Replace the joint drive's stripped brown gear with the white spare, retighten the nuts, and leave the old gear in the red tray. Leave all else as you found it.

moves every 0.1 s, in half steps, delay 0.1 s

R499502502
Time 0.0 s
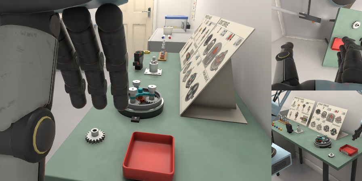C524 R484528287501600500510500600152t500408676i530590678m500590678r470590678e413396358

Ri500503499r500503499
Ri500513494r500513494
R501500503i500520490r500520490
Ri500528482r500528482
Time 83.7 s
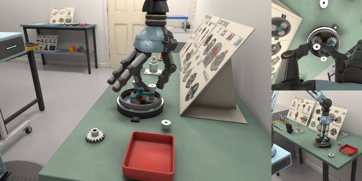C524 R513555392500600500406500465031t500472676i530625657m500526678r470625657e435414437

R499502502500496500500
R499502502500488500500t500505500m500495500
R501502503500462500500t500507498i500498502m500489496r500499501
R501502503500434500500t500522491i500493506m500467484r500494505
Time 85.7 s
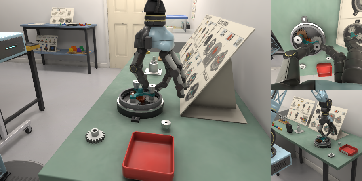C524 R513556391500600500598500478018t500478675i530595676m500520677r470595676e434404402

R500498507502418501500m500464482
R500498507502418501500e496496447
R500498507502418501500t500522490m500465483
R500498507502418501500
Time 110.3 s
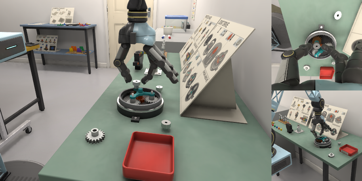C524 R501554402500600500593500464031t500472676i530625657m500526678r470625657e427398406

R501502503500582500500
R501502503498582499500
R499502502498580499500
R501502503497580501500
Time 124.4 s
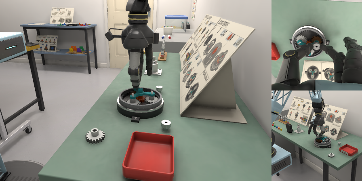C524 R501556402500600500504500600018t500477675i530595676m500519677r470594677e430401381

R499498506500420500500m500473488
R499498506502420501500t500519492m500474488
R499498506502418501500
R501498505500418500500t500518493m500475489
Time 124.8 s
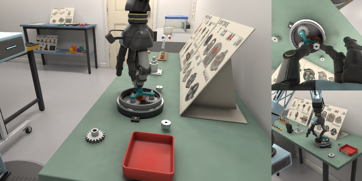C524 R501556402499600500447500585019t500477676i530595676m500519677r470594677e431403373

R501498505501418498500m500476489
R501498505501418498500
R502498504500424500500t500517493m500476490
R501498505500452500500m500477490
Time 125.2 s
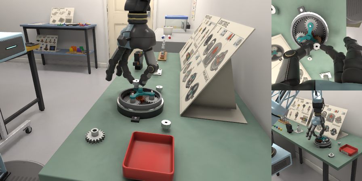C524 R501556402500600500408500540019t500478675i530595676m500520678r470594677e432406364

hold
Rt500515494m500477490
Rt500514495m500478491
Rt500510496m500484493
Rt500504499m500494498
R502498504500504500500t500499500m500501500
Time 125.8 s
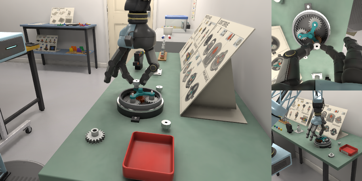C524 R501556402500600500406500533020t500478675i530595676m500521678r470594677e432406363

R500496504500506500500
R500498504500512500500t500499500
R499500502500538500500t500499500m500500499
R500500500499568502500t500497500m500502500
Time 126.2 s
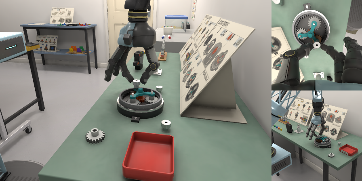C524 R501555402500600500408500540023t500476676i530595676m500522678r470594677e431406364

R499500502499580502500t500495500m500504500
R501502503500582500500
R499504502500582500500t500498500i500511494r500511494
R499502502499582502500t500499500i500519490r500519489
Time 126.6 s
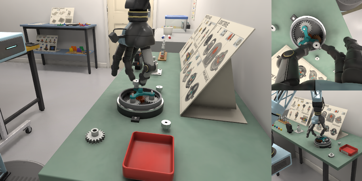C524 R501555402500600500446500584030t500472676i530595676m500526678r470594676e430403371

R501502503499582502500i500523486r500521488
R501502503500582500500i500516489r500519487
R499502502500582500500r500512491
R499502502499580502500i500505495r500508493
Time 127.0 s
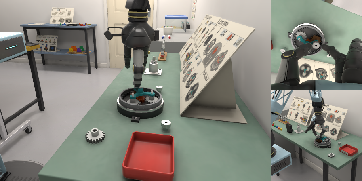C524 R501554402500600501512499599031t500472676i530616665m500527678r470619661e429400381

R501504503499580502500i500504496r500505496
R501504503497582501500
R499502502497582501500i500505496
R499502502500580500500
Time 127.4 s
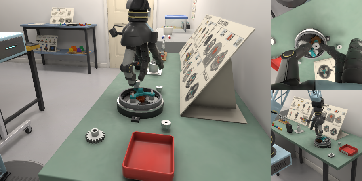C524 R501554402500600500560500580031t500472676i530615665m500527678r470625657e429399387

R499502502500580500500
R499502502500582500500i500505496
R501502503497582501500i500505496
R501504503497580501500i500505496
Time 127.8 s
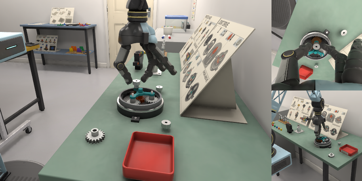C524 R501554402500600501597500524031t500472676i530620661m500527678r470625657e427398397

R501504503500580500500i500505496
R499502502500582500500
R499502502498582499500
R500502504497580501500
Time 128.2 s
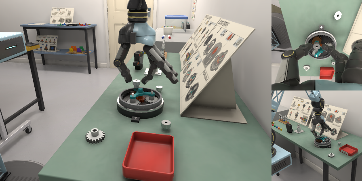C524 R501554402501600501593500464031t500472676i530623658m500527678r470625657e427398404

R501502503499580502500i500502498
R502502501500582500500
R499504502498582499500
R500502504497580501500
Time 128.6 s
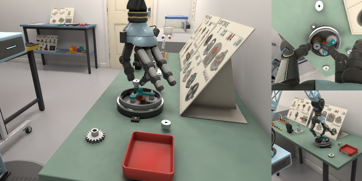C524 R501554402500600501562500421031t500472676i530623659m500527678r470625657e427398410

R501502503497580501500
R502502501498582499500i500503497
R499504502500582500500
R499504502500580500500
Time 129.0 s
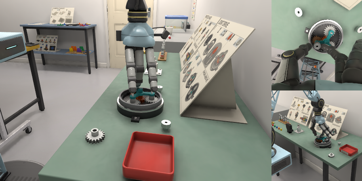C524 R501554402500600500498500400031t500472676i530623659m500527678r470624657e426400420

R501504503497580501500
R501502503497582501500
R501502503498582499500
R500504500498580499500
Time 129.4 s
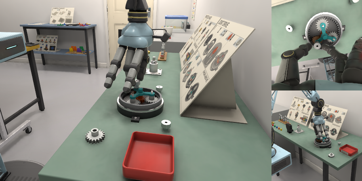C524 R501554402500600500441500419031t500472676i530622659m500527678r470624657e426402428

R499506502500580500500
R501508503500576500500
R501508503497548501500
hold
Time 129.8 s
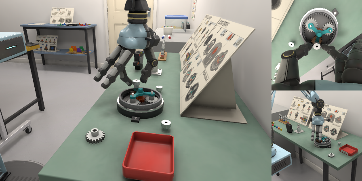C524 R501555402500600500409500458031t500472676i530622659m500527678r470624657e426405435

R501502503500502500500
R500502500
hold
R500502504500498500500t500502500i500502498m500498500
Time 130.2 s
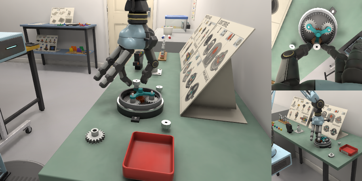C524 R501556402500600500409500459031t500472676i530622659m500527678r470624657e426405435

Rt500505500m500494500
R499502502500498500500
R501502503500494500500t500505500i500503497m500495500
R501502503500488500500t500510497i500502498m500484494r500498502
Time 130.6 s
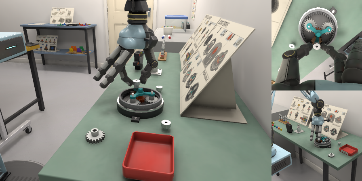C524 R501556402500600500410500457023t500476676i530621660m500522679r470624657e426405435

R501502503500462500500t500522491i500499501m500466484r500494505
R502502501500434500500t500525489i500494504m500461479r500493506
R502500501500420500500t500522490i500492506m500464482r500492506
R502500501500418500500t500522490i500492506r500492506
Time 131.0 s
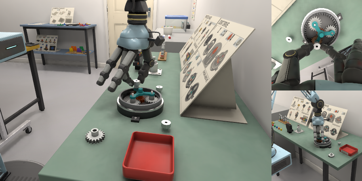C524 R500556402500600500435500424018t500479675i530615665m500520678r470618663e426403429

R503500502500418500500t500520491i500492505m500467484r500492506
R503500502500418500500t500519492i500492505m500469485r500492505
R503500502503418499500t500518493i500492505m500469486r500492505
R505500503503418499500t500517493i500492505m500470486r500492505
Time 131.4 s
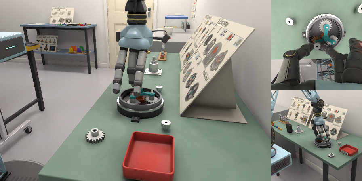C524 R500556402500600500489500401018t500479675i530606671m500521678r470608670e427401421

R505500503501418498500i500492504m500470487r500492505
R504500505501418498500i500495502r500492504
R504500505502416501500i500497501m500471487r500495502
R506500506502416501500i500496502r500497501
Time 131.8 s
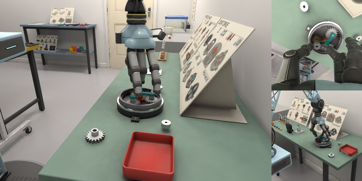C524 R500556401500600500548500412019t500479675i530599674m500521678r470599675e427399413

R505500507501418498500t500516494i500496502m500472488r500496502
R505500507501418498500
R505500507502418501500
R504500509502418501500t500516494m500473488
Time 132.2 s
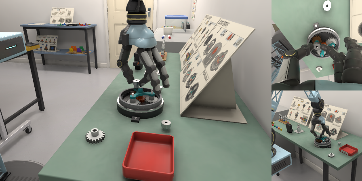C524 R500556401501600500586499449019t500478675i530595676m500521678r470595676e427399407

R502500508502418501500t500515494m500474489
R502500508502418501500
R501500505502416501500m500476490
R501500505503416499500t500514494
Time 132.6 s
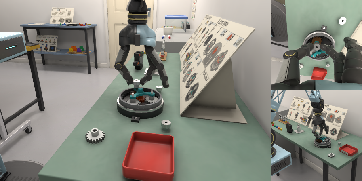C524 R501556402500600500600500507019t500478675i530595676m500520678r470595677e428399400

R501500505500418500500m500477491
R501500505500418500500t500515495
R500500507500418500500
R500498507502418501500
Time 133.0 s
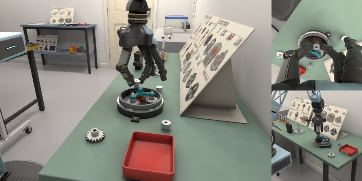C524 R501556402500600500573500569019t500477676i530595676m500519678r470595677e429399390

R501500505502418501500t500515494m500480491
R501500505500418500500t500514495m500482493
R500500504500418500500t500513495m500485494
R501500505500416500500t500512496m500487495
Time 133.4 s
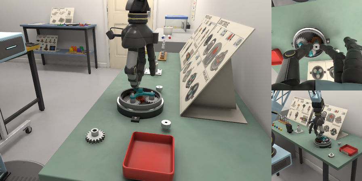C524 R501556402500600500528500596019t500476676i530595676m500518678r470595677e429400385

R501500505503416499500t500511496m500488495
R501500505501418498500
R502500504500418500500m500489496
R501500505500418500500m500488495
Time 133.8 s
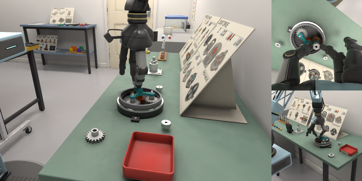C524 R500556402500600500460500592020t500476676i530595676m500519678r470595677e430402374

R504498505500418500500t500512496m500486495
R504498505501418498500
R501500505500418500500t500512496m500485494
R501500505500422500500t500511496
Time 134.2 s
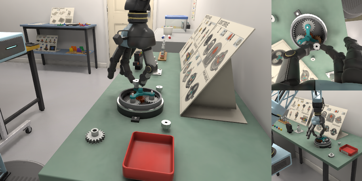C524 R500556402500600500415500553020t500477676i530595676m500520678r470595677e431405366

R501500505500450500500t500510497m500486495
Rt500509497m500487495
Rt500508497m500488495
Rt500507497m500489496
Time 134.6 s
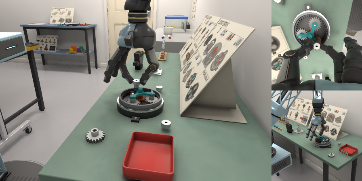C524 R500556402500600499406500533020t500477676i530595676m500521678r470595677e431406363

Rt500505498m500492497
Rt500502499m500497499
R501500505500502500500t500499500m500500501
R502498504500506500500m500501500
R501498503500512500500t500499500
R501500503500538500500t500499500m500500499
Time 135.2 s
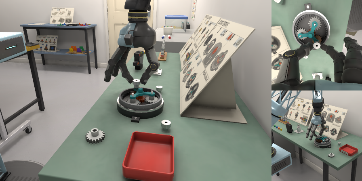C524 R501555402500600499407500536023t500476676i530595676m500523679r470595677e431406364

R499500502500566500500t500497500m500502499
R501502503500580500500t500495500i500510495m500506499r500510495
R499502502500582500500t500496500i500517491m500505500r500517491
R501502503499582502500i500520488m500503500r500522486
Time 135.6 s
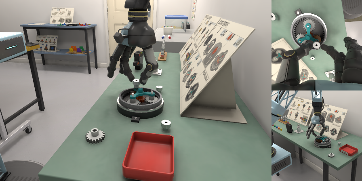C524 R501554402500600500433500575029t500473676i530599674m500526678r470599675e430403371

R499502502499582502500i500516489r500519487
R501502503500582500500i500512490m500499500
R499504502500582500500i500510492r500508493
R499504502499582502500
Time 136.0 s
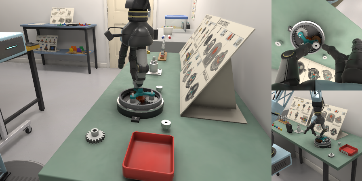C524 R501554402500600500481500598032t500471676i530618663m500527678r470620661e429401377

R499502502499580502500r500503497
R501502503500580500500
R501504503498582499500
R501504503497582501500
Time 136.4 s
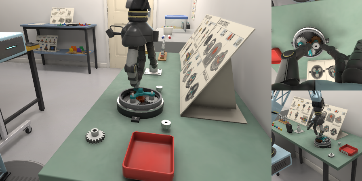C524 R501554402500600501547499588032t500471676i530625657m500526678r470621660e428399387

R499502502499580502500r500505496
R500502500500580500500
R500502500500582500500r500503497
R500502504499582502500
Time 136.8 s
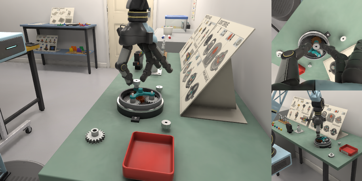C524 R501554402500600501589499545032t500471676i530624657m500526678r470625657e428398394

R501502503497580501500
R499504502498580499500
R499504502500582500500
R499502502500582500500
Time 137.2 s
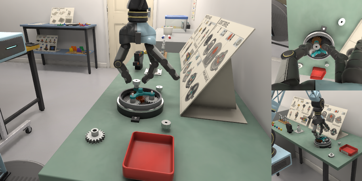C524 R501554402500600500600500494032t500471676i530624657m500526678r470625657e427398400

R501502503497580501500
R501502503497580501500
R501504503500582500500
R501502503500582500500
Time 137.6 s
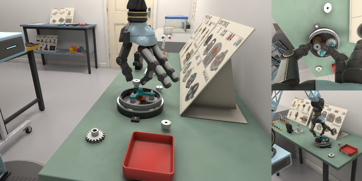C524 R501554402500600500573500432032t500471676i530624657m500526678r470625657e427398409

R499502502497580501500
R501502503497580501500
R501504503498580499500
R499502502498582499500
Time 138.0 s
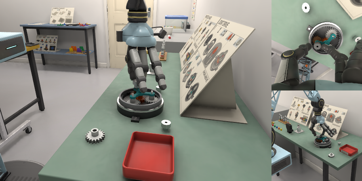C524 R501554402500600500528500404032t500471676i530624657m500526678r470625657e426399415

R499502502500582500500
R501502503499580502500
R502504501497580501500
R501502503498582499500
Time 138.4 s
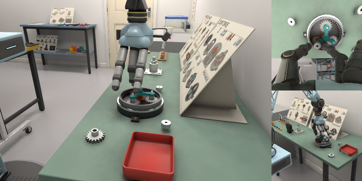C524 R501554402500600500468500405032t500471676i530624657m500526678r470625657e426401423

R499504502498582499500
R500506500499580502500
R501508503499574502500
R501506503498548499500
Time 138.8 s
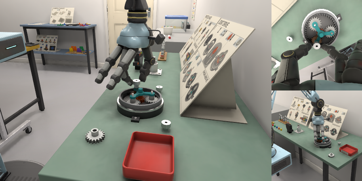C524 R501555402500600500416500446032t500471676i530624657m500526678r470625657e426404434

hold
hold
hold
Rt500502500m500498500
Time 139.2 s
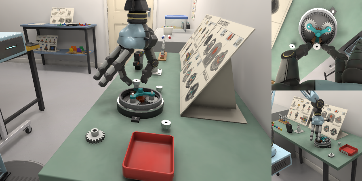C524 R501555402500600500409500458032t500471676i530624657m500526678r470625657e426405435

R501502503500498500500t500505500m500495500
R501502503500496500500m500495500
R501502503500488500500t500505500m500495500
R499502502500462500500t500504499m500494498r500499501
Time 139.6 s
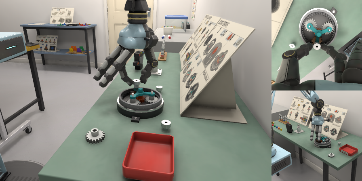C524 R501555402500600500410500456025t500475676i530624657m500523678r470625657e426405435

R500502500500434500500t500514494i500497503m500477490r500494505
R502502501500420500500t500524489i500493506m500462480r500493506
R502502504502418501500t500526488i500491507m500461479r500493506
R502500504502418501500t500526488i500490508m500460478r500492506
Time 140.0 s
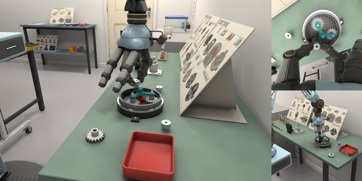C524 R500556402500600500447500415018t500479675i530617664m500520677r470619662e426402427

R502500504500418500500t500526487i500493505m500457476r500492506
R502500504500418500500i500496502r500492506
R502498504500418500500i500498501m500458476r500492505
R502498504503418499500m500457476r500492505
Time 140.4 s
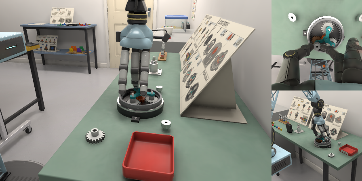C524 R500556402500600499498499400018t500479674i530606671m500521677r470611668e427401421

R502498504503418499500t500526487i500503498m500457475r500492505
R504498505503420499500m500456475r500492505
R503498506502420501500
R503498506502418501500
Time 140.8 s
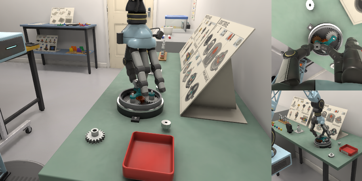C524 R500556402500600500561500421018t500479674i530604673m500520677r470600674e427399411

R503498506503418499500
R503498506503418499500
R503498506500418500500
R502498508500418500500
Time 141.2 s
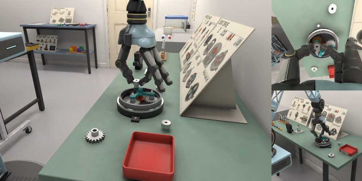C524 R500556401500600500595499470018t500479674i530604673m500520677r470599675e428398403

R502496508502418501500
R502496508502418501500
R502498508502418501500
R501496510502418501500m500458476
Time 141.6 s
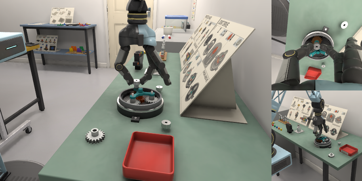C524 R501556401500600500595500530018t500478674i530604673m500520677r470599675e428398396

R501496510502418501500
R499496509500418500500
R499496509500418500500
R499496509500418500500
